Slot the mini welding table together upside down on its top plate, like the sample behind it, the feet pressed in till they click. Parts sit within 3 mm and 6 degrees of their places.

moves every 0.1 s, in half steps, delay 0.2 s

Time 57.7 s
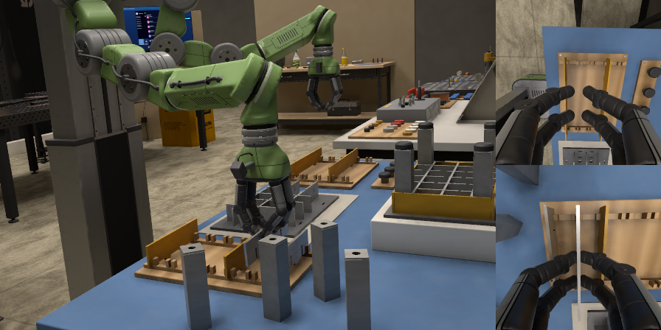C512 R502572472500600500411500545000t519494645i518507646m482507646r482494645e447508527 L556545664500600500589500454010t519513647i518487646m482488646r482513647e483504657

R518468615501456502500
R518482622501444502500
R518490625501436502500
R518496625503432501500e486498555 Le503502501
R518498622503430501500
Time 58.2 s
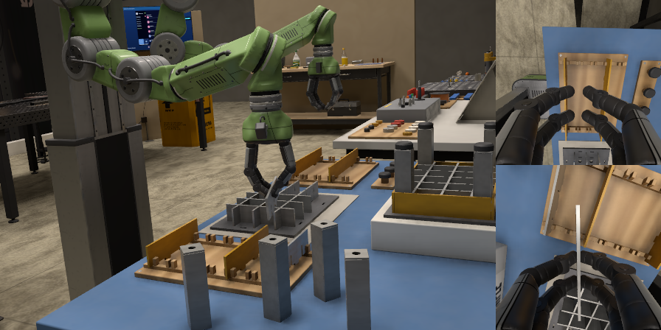C512 R506563500500600499400500509000t519494645i518507646m482506646r482494645e443509542 L556545665500600500589500454010t519513647i518487646m482488646r482513647e483504657

R518500622503430501500
R518500622501430502500
R518498622502432499500
R518500622502434499500
R518504622503440501500
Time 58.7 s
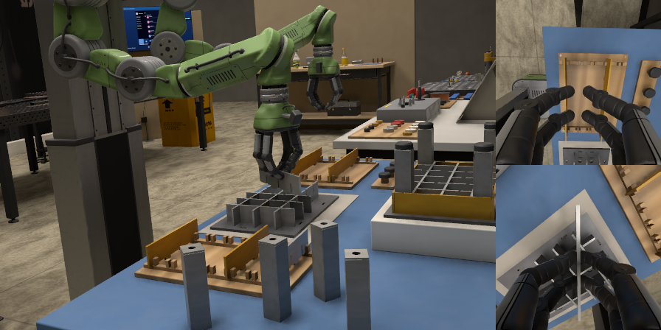C512 R512563533500600499415499447000t519494645i518507646m482506646r482494645e439510556 L556545665500600500589500454010t519513647i518487646m482488646r482513647e483505657

R517510616503446501500
R512516595502458499500
R510522573502470499500
R505530540502484499500
R499534513
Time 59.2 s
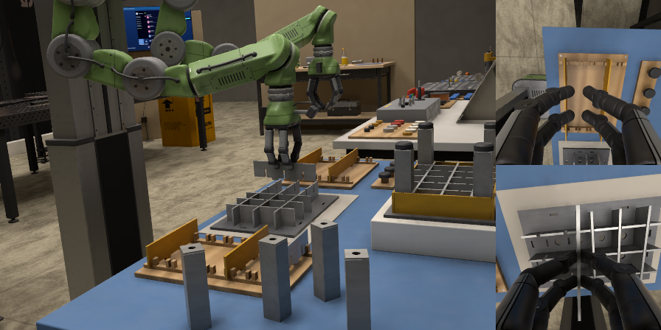C512 R517566563500600499450499413000t519494645i518507646m482506646r482494645e440510565 L557545665500600500589500454010t519513647i518487646m482488646r482513647e483505657

R498520501
R498504497502500499500
hold
hold
R498498501
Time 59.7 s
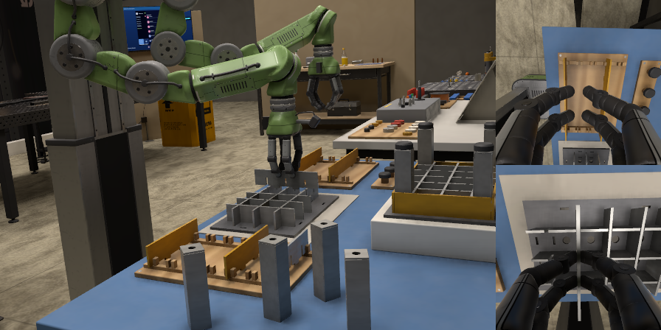C512 R517572566500600500455500411000t519494645i518507646m482506646r482494645e440512567 L557545665500600500589500454010t519513647i518487646m482488646r482513647e483505657

R498500501497498499500
R497502499494498502500
R497504499
R497506499
R497510499
